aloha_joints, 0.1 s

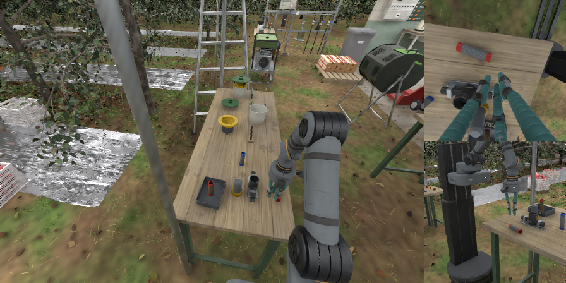R joints 9 -12 41 113 -7 29 -146, 566 -8 84, 1 0 -100, -63 -77 -1, 22. Torso joints 825. Base. Camera 23 185 848, 74 15 -65, 19 -98 0
[0.162, -0.206, 0.723, 1.971, -0.120, 0.510, -2.550, 0.17, 0.825, 0.000, 0.000, 0.000]

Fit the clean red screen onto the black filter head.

[0.162, -0.206, 0.722, 1.972, -0.119, 0.509, -2.550, 0.17, 0.825, 0.000, 0.000, 0.000]
